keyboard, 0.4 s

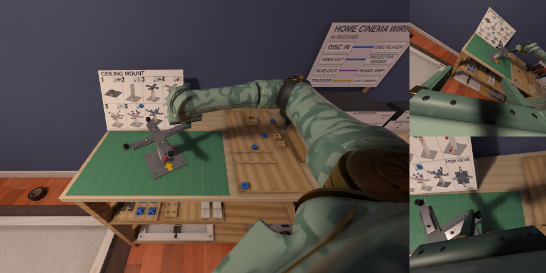R -79 369 491, -12 76 64, 98 -2 20, 14. L -420 215 -150, 1 49 87, 93 -32 17, 110. Base. Head -40 43. Camera 532, 0 68 74, 100 0 0

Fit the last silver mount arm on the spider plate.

R> a1 f1 x14
